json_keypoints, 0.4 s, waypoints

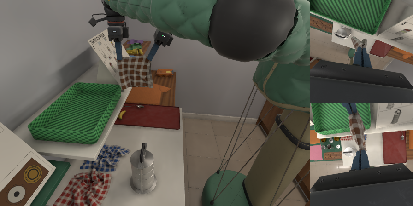R 733 151 608, 45 6 -89, 14 -99 0, 3. L 862 169 609, 0 0 -100, 14 -99 0, 2. Base. Camera 638 843 827, 9 -84 -54, -99 -12 2
{"right": {"points": [679.1, 143.2, 715.0, 731.6, 162.5, 608.2, 734.8, 139.4, 608.2]}, "left": {"points": [862.5, 169.6, 729.0, 863.5, 157.9, 609.0, 860.4, 180.2, 608.9]}, "base": [0.0, 0.0, 0.000]}

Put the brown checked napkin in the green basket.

{"right": {"points": [683.3, 142.6, 711.9, 735.4, 160.1, 604.8, 738.2, 140.3, 604.8]}, "left": {"points": [866.3, 169.0, 725.0, 867.7, 155.6, 605.0, 864.1, 181.1, 604.9]}, "base": [35.5, 0.0, 0.000]}
